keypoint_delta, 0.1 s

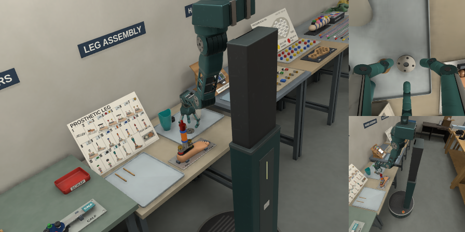R -50 1066 1713, 0 100 0, 7 0 -100, 68, tips 0 -42 152, 36 21 153, -36 21 152. Base. Camera 1119, -7 50 86, 99 14 0

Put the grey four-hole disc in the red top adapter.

R497516500501500495501500504t500501500i500500500m500500500 B500500500
